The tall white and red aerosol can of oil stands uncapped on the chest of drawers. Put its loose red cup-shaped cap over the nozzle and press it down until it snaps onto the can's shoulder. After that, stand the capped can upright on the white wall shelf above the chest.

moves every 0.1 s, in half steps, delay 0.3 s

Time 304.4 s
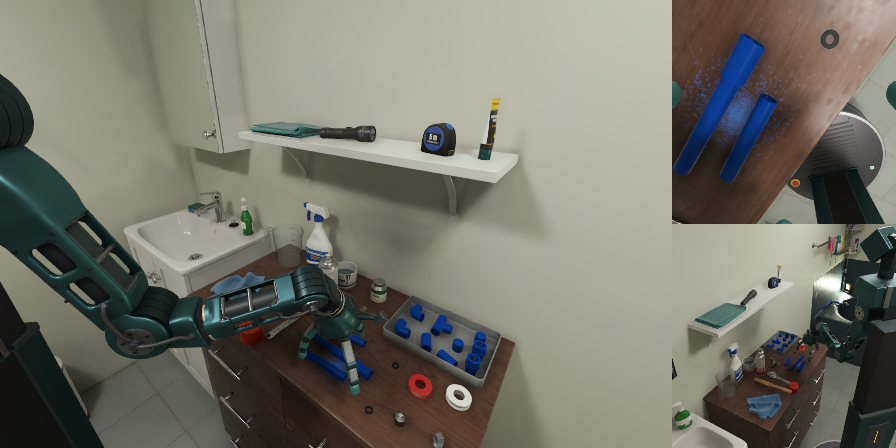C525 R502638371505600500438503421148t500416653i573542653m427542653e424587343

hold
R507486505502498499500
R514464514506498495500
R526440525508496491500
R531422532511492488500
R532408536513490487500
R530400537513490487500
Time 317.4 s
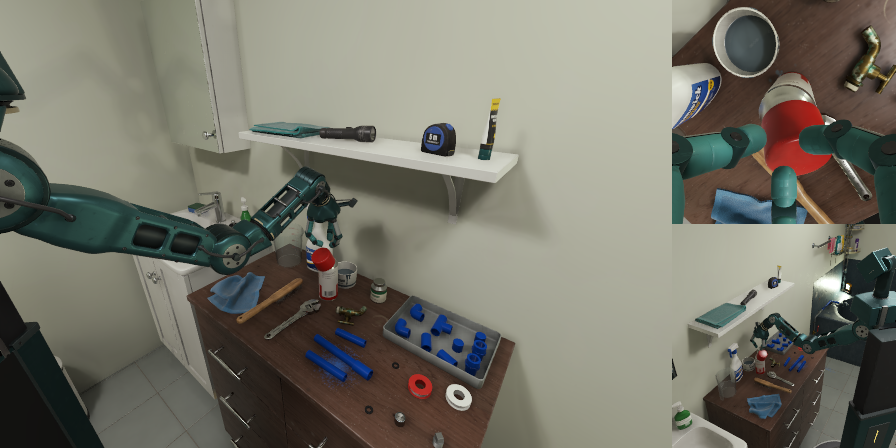C525 R493611455509599510472512405028t500476650i519511650m481511649e441578387

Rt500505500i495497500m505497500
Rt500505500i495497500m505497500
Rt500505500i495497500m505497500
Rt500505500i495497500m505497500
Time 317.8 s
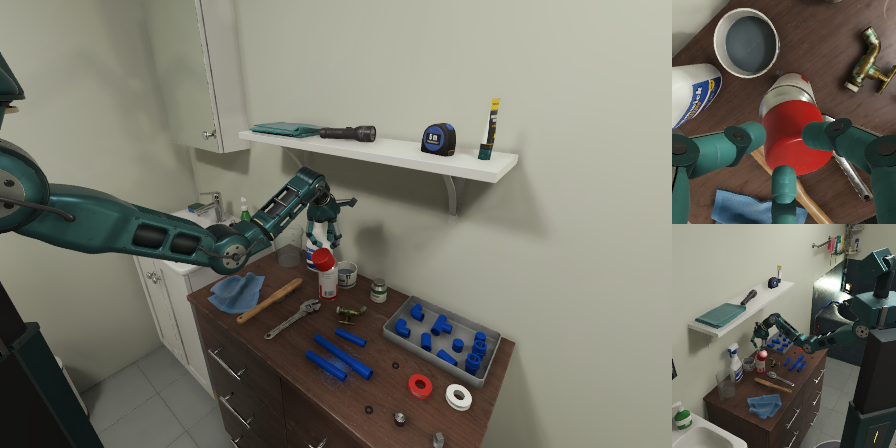C525 R493611456509599510472513405029t500477653i520511653m481511653e441578387

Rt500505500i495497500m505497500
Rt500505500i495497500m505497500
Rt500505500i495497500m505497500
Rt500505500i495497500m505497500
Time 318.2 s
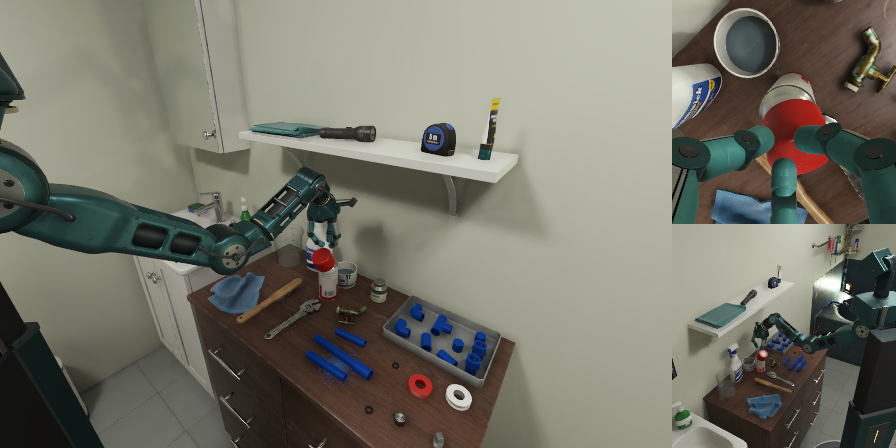C525 R493611456509599511472513405016t500484652i514508653m486508653e441578387

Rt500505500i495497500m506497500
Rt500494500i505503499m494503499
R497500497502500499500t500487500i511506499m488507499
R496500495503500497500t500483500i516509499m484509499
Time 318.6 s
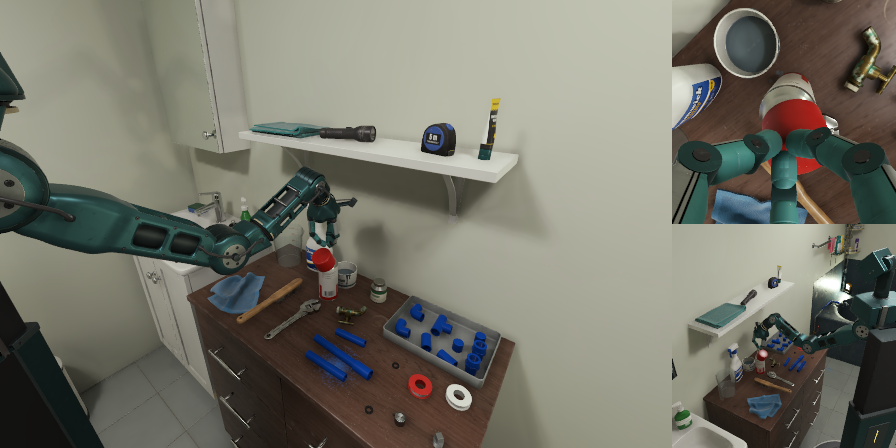C525 R493611456509599510472513405005t500489653i509505653m491505653e441578387

R496500495505500496500t500482500i517510500m483510500
R496500495503500495500t500482499i517510500m483510500
R495500494503500495500t500482499i517510500m483510500
R492502493506500495500t500482500i517510500m483510500
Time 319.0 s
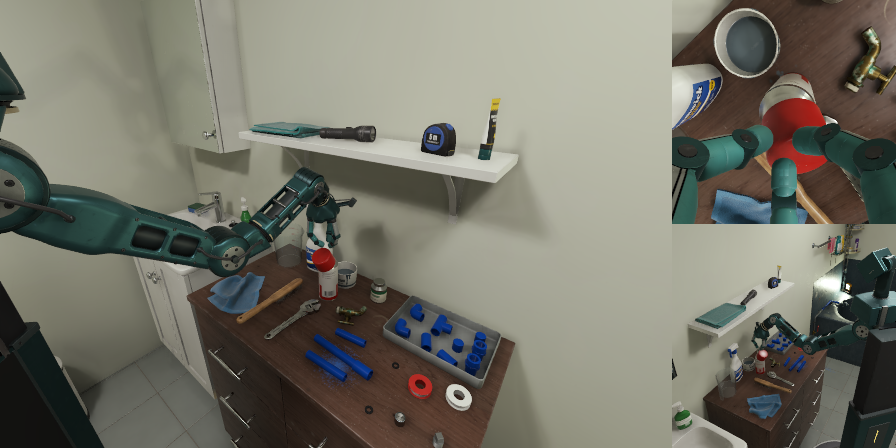C525 R493611455510599512472514405023t500479653i516509652m484510652e440580386

R492502493506500495500t500484500i515509500m485509500
R494502492505500493500
R494500492505500493500
R492502493508500494500
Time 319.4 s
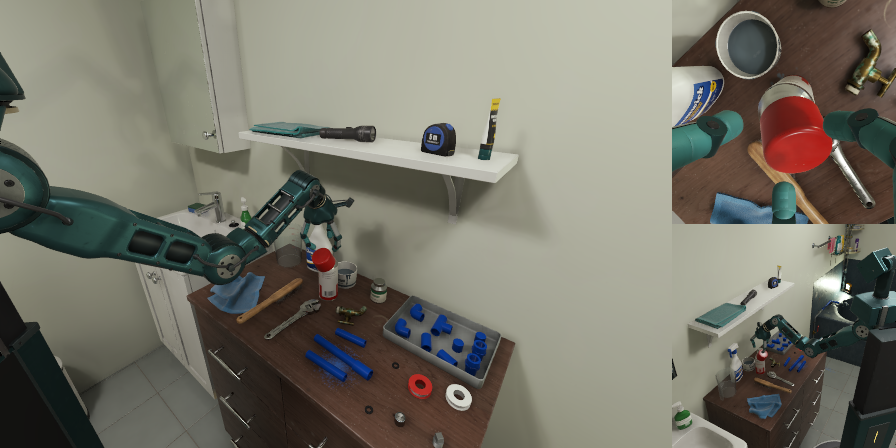C525 R492611454513598515472518406069t500456652i537521652m463521653e438583384

R492502493508500494500
R492504491507500492500
R492504491507500492500
R492504493507500492500
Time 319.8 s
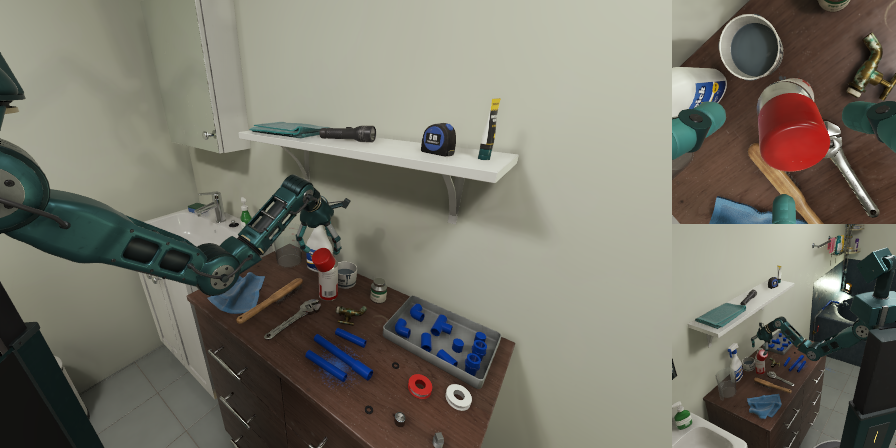C525 R490611453518596519473524407091t500446652i546527652m454527653e435588381

R492504493507500492500
R492504493507500492500
R492504491508500494500
R492504491508502494500
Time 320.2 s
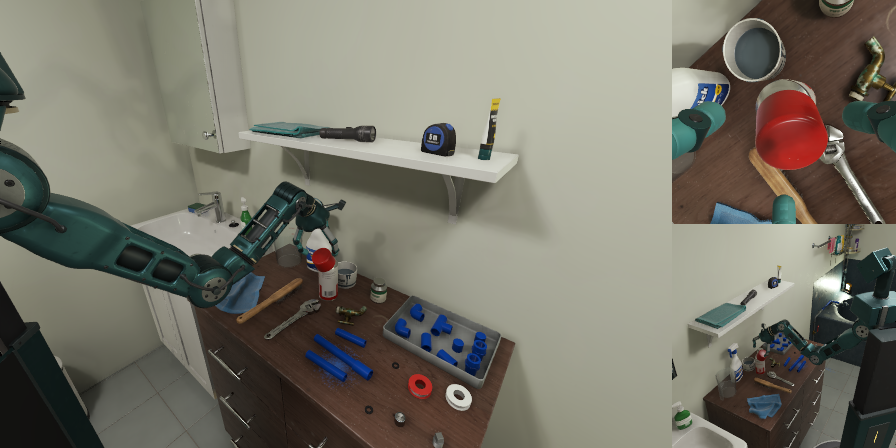C525 R489612451523594524475530408091t500446652i547527652m454527653e431592378

R494504492508502494500
R492506493507500492500
R493506495505500493500
R495504494505500493500
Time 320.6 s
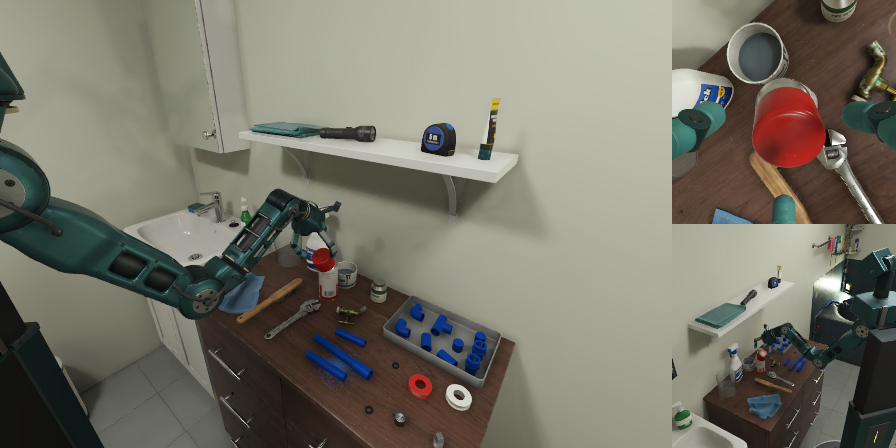C525 R487612450528591529476536410091t500446652i547527652m454527653e428596374

R495504494506500495500
R496504495505500496500
R497504497503500497500
R499504498503500497500
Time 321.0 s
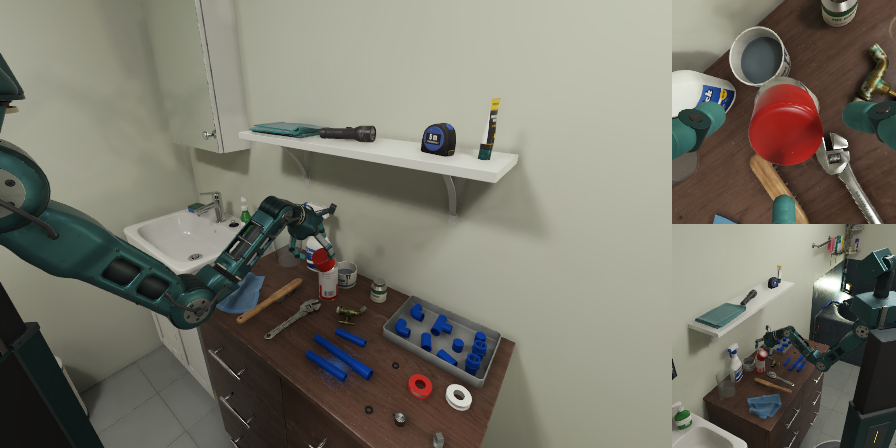C525 R486613449533589533478541411091t500446652i547527652m454527653e424600371

R501508502
R504512505
R508518507
R509522508
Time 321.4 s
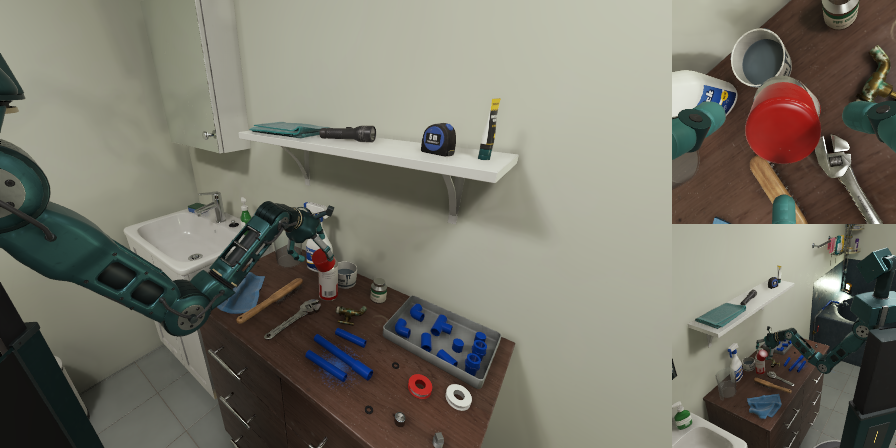C525 R486614448535587535479544413091t500446652i547527652m454527653e422601368

R510524510
R509522511
R509520508
R507518505
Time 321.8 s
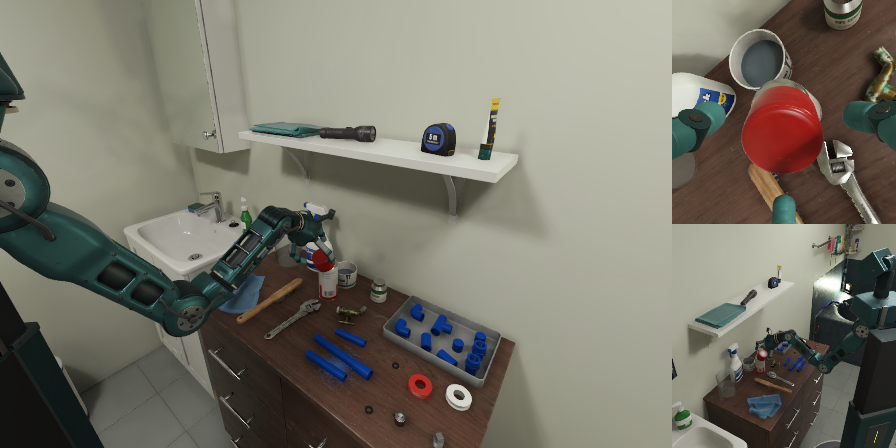C525 R487618449535587535479544413091t500446652i547527652m454527653e422601368

R505512503
R503506503
hold
hold
